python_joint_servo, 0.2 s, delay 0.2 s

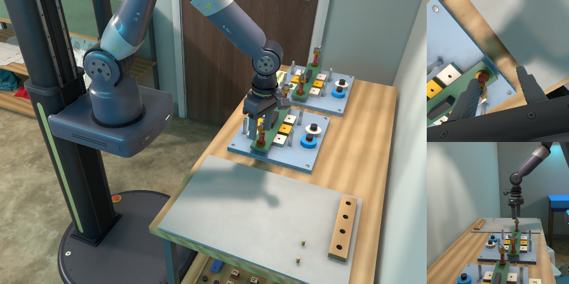R joints -10 38 94 0 48 31, 485 76 907, 0 0 -100, -37 -93 0, 54. Torso joints 516. Base. Camera 697 -755 1531, -31 72 -62, 92 40 1
arm.servo_j([-0.174, 0.661, 1.638, 0.005, 0.840, 0.549])
arm.gripper.move(0.054)
torso.move(0.516)
base.move(0.000, 0.000, 0.000)

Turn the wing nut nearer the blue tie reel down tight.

arm.servo_j([-0.228, 0.602, 1.752, -0.003, 0.780, 0.391])
